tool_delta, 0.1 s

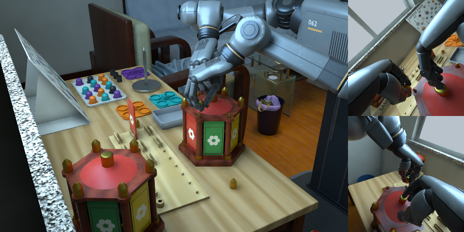R 104 424 956, 27 93 -23, -60 -3 -80, 34, tips 17 21 124, 26 71 125, 6 73 124, -15 73 121. L 61 428 859, -7 100 0, 100 7 5, 6, tips 15 -37 123, 24 -58 125, 6 -60 124, -13 -53 121. Base. Camera 627, -1 48 88, 100 3 0

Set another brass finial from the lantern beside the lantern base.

R499500503503499501501t500500500i500502501m500501500r500499500 L472521494500500500494t507477491i499517493m500510496r500500500 B500500500
